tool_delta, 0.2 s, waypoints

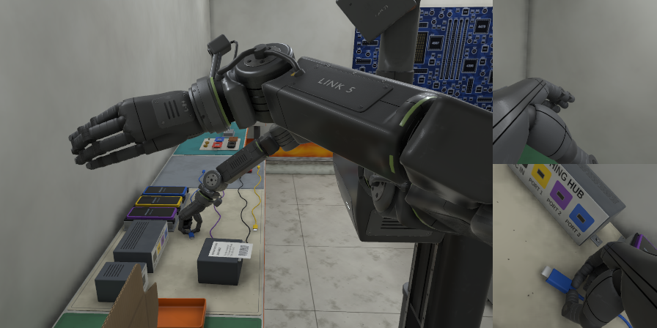R -194 683 1185, 1 100 -7, -98 0 -22, 0, tips 14 31 91, 16 45 92, 6 36 62, -8 34 56, -18 33 50. L -160 140 474, -67 57 47, 67 19 72, 81, tips 13 10 103, 18 -89 104, 3 -89 105, -11 -90 102, -24 -88 86. Base. Camera 681, 0 34 94, 100 1 0

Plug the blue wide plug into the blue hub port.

R500499502500500500501t502509495i502491495m500500497r500500497l500500498 L500500500500500500500 B500500500
